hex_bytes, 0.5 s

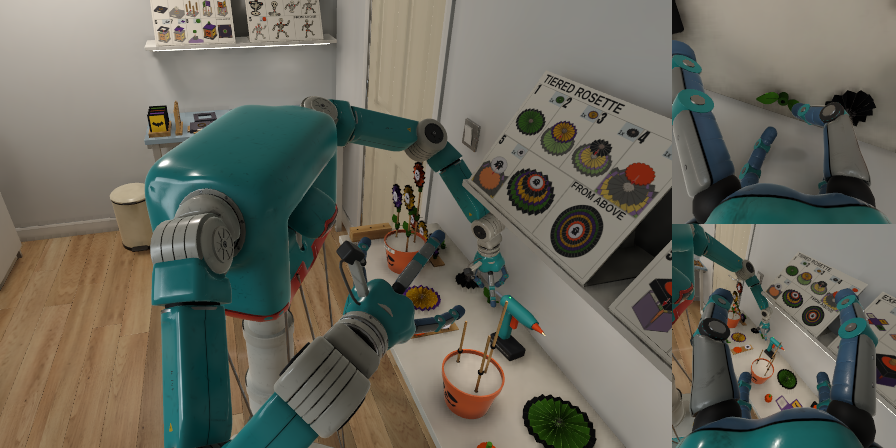R 99 376 481, 51 7 86, 79 37 -49, 126, tips 0 -73 123, 72 0 123, 0 72 123, -72 0 123. L 464 880 1100, 21 98 5, -97 20 16, 28, tips 0 21 123, 96 0 108, 0 -21 123, -92 0 112. Base. Camera 953, 1 52 85, 100 -1 0

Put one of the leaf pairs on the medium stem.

8008008008008008000008008008008008008008008008008008008007F68148B9800800800C64800800800800800800800800800800800800800800800
